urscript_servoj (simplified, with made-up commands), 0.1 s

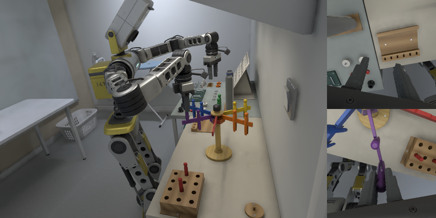R joints 85 72 -72 128 -83 102 44, 332 -276 269, 0 0 -100, 22 -98 0, 14. L joints 97 22 -87 76 95 -96 -168, 516 98 282, 1 0 -100, -66 -75 0, 45. Torso joints 466. Base. Camera 301 -1077 628, -7 91 -40, 99 2 -13
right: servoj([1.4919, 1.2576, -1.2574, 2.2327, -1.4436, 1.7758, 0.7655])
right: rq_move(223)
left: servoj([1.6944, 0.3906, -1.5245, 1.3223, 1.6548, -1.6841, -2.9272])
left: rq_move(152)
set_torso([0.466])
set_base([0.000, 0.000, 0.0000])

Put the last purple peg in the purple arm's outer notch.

right: servoj([1.4383, 1.2732, -1.2863, 2.2454, -1.5005, 1.7209, 0.7519])
right: rq_move(255)
left: servoj([1.6946, 0.3882, -1.5248, 1.3190, 1.6548, -1.6846, -2.9283])
set_base([0.000, 0.000, 0.0003])
